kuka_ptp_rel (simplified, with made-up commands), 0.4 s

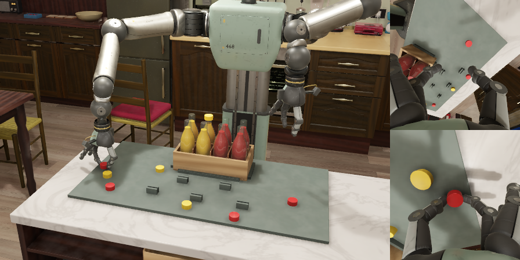R joints 92 52 -128 76 -56 8 -137, 544 -463 32, -1 -3 -100, -28 -96 3, 26, tips 0 -23 144, 23 97 134, 0 21 146, -23 95 135. L joints 121 36 -123 102 -72 22 1, 542 221 269, 0 0 -100, 88 47 0, 52, tips 0 36 145, 23 -102 129, 0 -34 147, -23 -102 129. Torso joints 852. Base. Camera 1870 228 824, -89 -22 -41, -25 97 1

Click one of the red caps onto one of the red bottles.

R: PTP_REL {A1 1.51, A2 2.21, A3 5.51, A4 6.18, A5 -6.21, A6 -3.55, A7 2.37}
R: GRIP(11.1)
R: SET_thumb({thumb_x 0.0, thumb_y 1.3, thumb_z -0.6})
R: SET_index({index_x 0.0, index_y -8.3, index_z 5.0})
R: SET_ring({ring_x 0.0, ring_y -7.8, ring_z 4.8})
L: PTP_REL {A1 -0.12, A2 0.08, A3 -0.06, A4 0.10, A5 0.13, A6 -0.17, A7 0.04}
L: GRIP(52.6)
SET_torso({t1 1.5})
